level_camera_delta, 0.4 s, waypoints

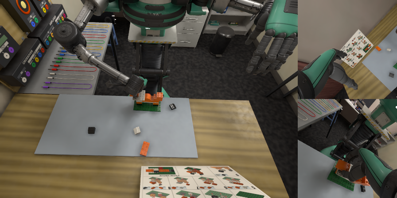R -50 612 420, 0 100 -1, 6 1 100, 26, tips 15 25 124, 23 66 125, 6 66 125, -10 43 56, -22 42 51. L 288 253 308, 0 100 0, 28 0 96, 96, tips 15 12 123, 21 -106 124, 4 -106 125, -13 -107 122, -28 -104 102. Base. Camera 739, 2 85 53, 100 -3 0

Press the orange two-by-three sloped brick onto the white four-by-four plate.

R501498501500499500485t503529491i499486496m499488496r500500500l500500500 L500500500 B500500500
